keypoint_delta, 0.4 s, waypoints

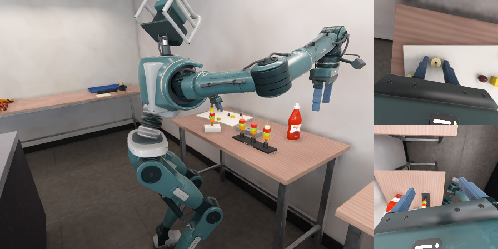R 445 211 723, 0 100 0, -69 0 -72, 110. L 233 489 1653, 38 91 19, 45 0 -89, 36. Base. Camera 518, -2 34 94, 100 6 0

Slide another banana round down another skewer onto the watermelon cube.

R500500500 L500500499498500505503500497 B500500500
